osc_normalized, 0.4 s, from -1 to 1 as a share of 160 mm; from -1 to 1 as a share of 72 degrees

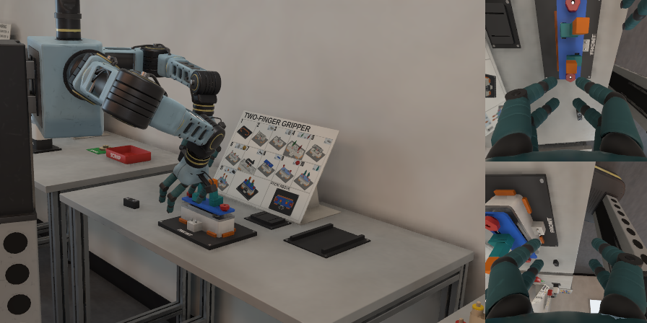R 282 -222 952, -9 50 -86, -95 -29 -7, 73, tips 18 -45 131, 19 45 131, -19 45 131, -19 -45 131. L 387 -70 1005, -6 0 -100, -95 -30 6, 25, tips 18 21 131, 19 -21 131, -19 -18 130, -19 18 130. Base. Camera -195 -1597 1422, 41 88 -25, 91 -42 4

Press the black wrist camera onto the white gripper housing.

[0.000, 0.001, 0.000, 0.000, 0.000, 0.000, -0.31, 0.000, 0.000, 0.000, 0.000, 0.000, 0.000, 0.000, 0.000, 0.000, 0.000, 0.000, 0.000, 0.158, 0.632, 0.038, 0.000, 0.000, 0.000, 0.54, 0.000, 0.000, 0.007, 0.000, 0.000, 0.000, 0.000, -0.006, 0.003, 0.000, 0.000, 0.000, 0.000, 0.000, 0.000]
